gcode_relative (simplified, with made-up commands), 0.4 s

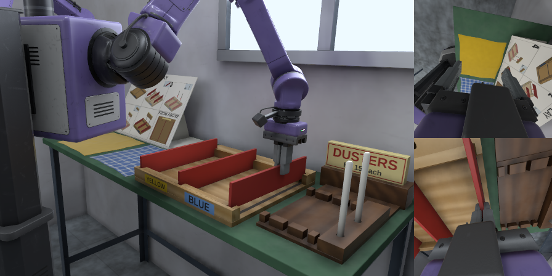R 284 -516 68, -2 1 -100, -38 -93 0, 7. L 541 334 251, 0 0 -100, 92 -40 0, 94. Base. Camera -526 -658 349, 89 38 -25, 40 -92 2

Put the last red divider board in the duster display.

T1 G91 G1 X-0.7 Y0.0 Z-9.3 A-0.3 B-0.4 C0.0 S0.3
